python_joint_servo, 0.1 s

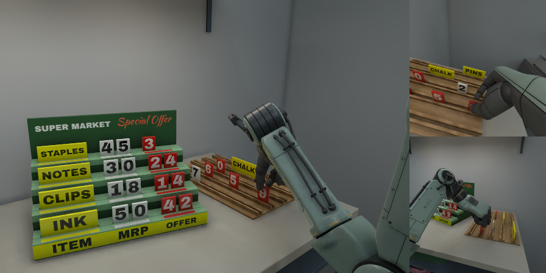R joints -14 -2 131 -40 -103 81, 520 -25 68, 40 6 -92, 22 -98 3, 3, tips 20 41 149, 21 74 150, 8 53 89, -14 49 79. Torso joints 633. Base. Camera -169 424 416, 90 -35 -27, -36 -93 3
arm.servo_j([-0.249, -0.029, 2.286, -0.705, -1.792, 1.406])
arm.gripper.move(0.003)
arm.move_thumb(0.020, 0.041, 0.149)
arm.move_index(0.021, 0.074, 0.150)
arm.move_middle(0.008, 0.053, 0.089)
arm.move_ring(-0.014, 0.049, 0.079)
torso.move(0.633)
base.move(0.000, 0.000, 0.000)

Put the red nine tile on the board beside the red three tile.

arm.servo_j([-0.249, -0.043, 2.270, -0.701, -1.768, 1.427])
arm.gripper.move(0.000)
arm.move_thumb(0.019, 0.046, 0.149)
arm.move_index(0.021, 0.070, 0.150)
